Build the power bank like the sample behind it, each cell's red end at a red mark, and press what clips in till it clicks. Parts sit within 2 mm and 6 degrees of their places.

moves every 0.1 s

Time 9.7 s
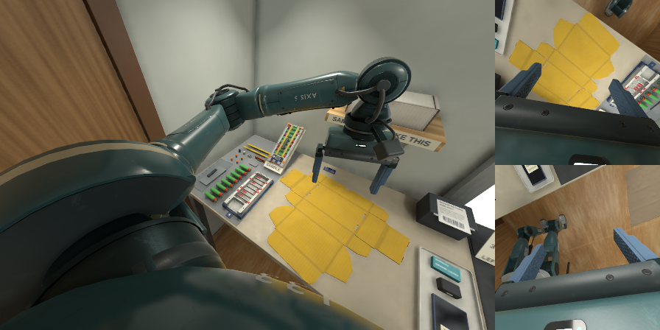C541 R614555202499600501568501426110e589518133 L553574317505599489405508531110e487541350 E547541

L459535530503478501500e451540507
L457533528504478501500e451533502
L456530526506479502500e451527499
L456525523507480502500e454520496
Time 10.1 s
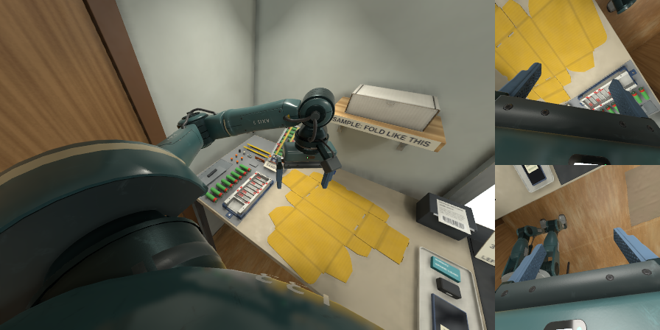C541 R614556202499600501568501426110e589518133 L535588329506600498400506501110e466556351 E547541

L459520519507482502500e459515494
L463516515507485502500e463508494
L469512512507488502500e471505494
Re498497500 L475508509506490502500e477503495
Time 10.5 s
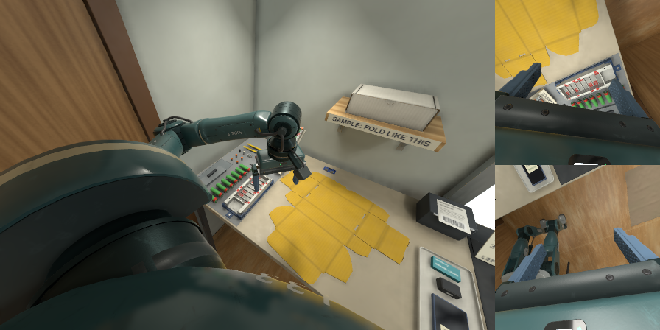C541 R614555202499600500568501427110e589518133 L520594335503600509402505480110e450560349 E547541

L482505506504493502500e485502496
L490503504502496501500
L496501502
L499500500
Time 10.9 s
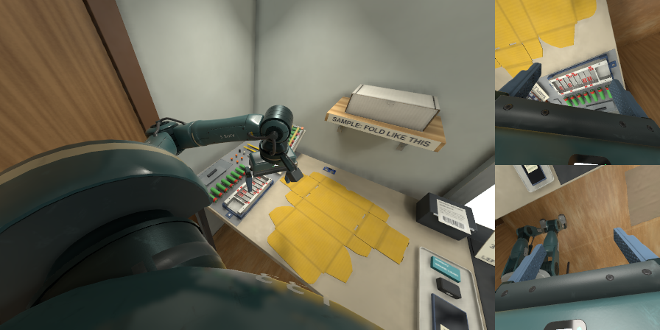C541 R614556202499600500568501426110e589517133 L517595336502599512403504475110e445561348 E547541

hold
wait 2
L500501500500499500500
L501501500499498500500
L501502500499495499500e501507498
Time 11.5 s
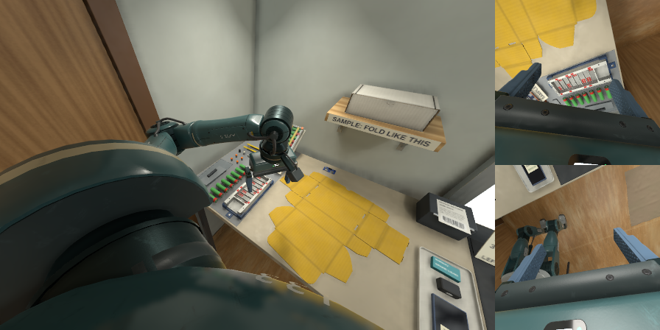C541 R614556202499600500568501426110e589517133 L517595336501599511404504473110e445561348 E547541

L501503501498492497500
L500505502497490497500e495509496
L500506503496487496500e495513494
L500508502496484496500e495517492
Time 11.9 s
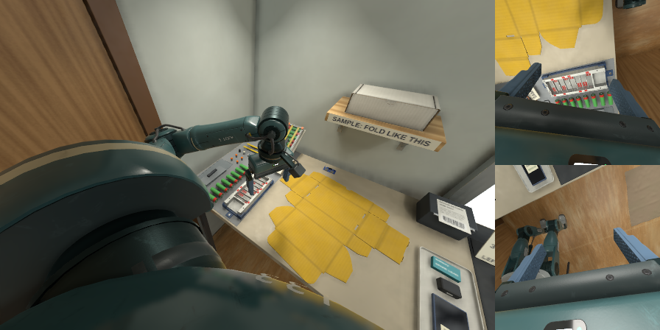C541 R614555202499600500568501427110e589517133 L517597337505600507410507457110e444565346 E547541

L499509503495481496500e493516491
L497510505495479496500e491516490
L495511507494476496500e489518488
L492512509494474496500e487518486
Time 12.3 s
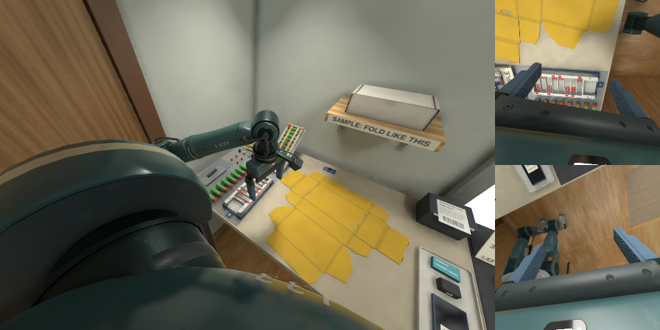C541 R614556202499600500568501427110e589517133 L515602339509600501429507430110e440572342 E547541

L489514510494472497500e485516485
L485515511494471498500e483516483
L482516512494469498500e482516481
L477517514494468499500e480515479
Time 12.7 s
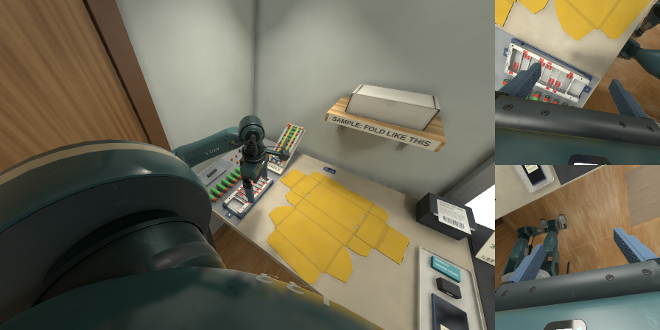C541 R614555202499600501568501427110e589517133 L508608344513599497466501406110e433579334 E547541

L473517514495467501500e479512479
L469516515495467502500e479508479
L466516515496467502500e478506478
L464515514497468503500e478504478
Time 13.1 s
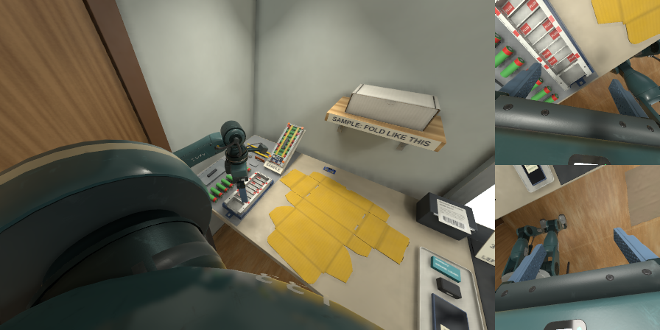C541 R614555202499600500568501426110e589517133 L495615351513599496514494401110e424583325 E547541

L461514513498469504500e479502478
L461512512498471504500e480499480
L461511511499473505500e481497481
L463508510500476505500e483496484
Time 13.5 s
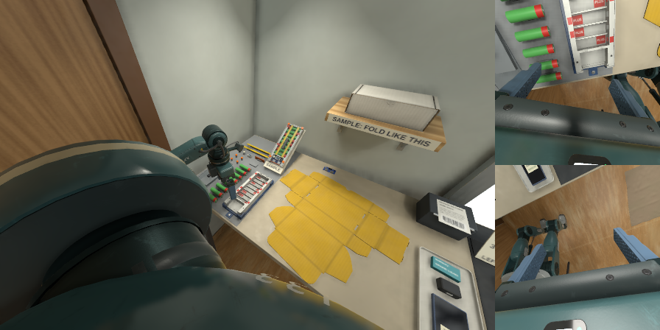C541 R614556202499600500568501426110e589517133 L478620355508600497554494416110e415583316 E547541

L465506508500478505500e484495485
L468504506500481504500e486495487
L472502505501484504500e489494489
L477502504501487504500e491495492
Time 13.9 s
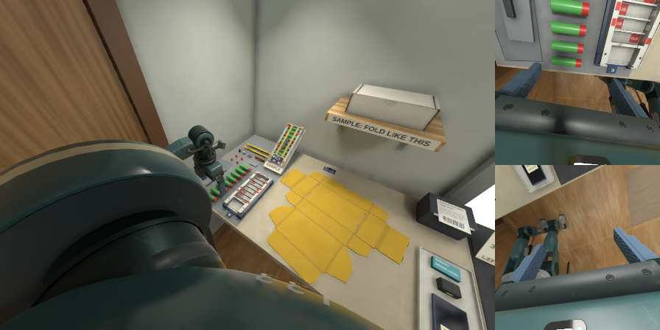C541 R614555202499600500568501426110e589517133 L465622358502600500574498433110e409581310 E547541

L483501503501491503500e494496494
L489501502500494502500e496497497
L495500501
hold
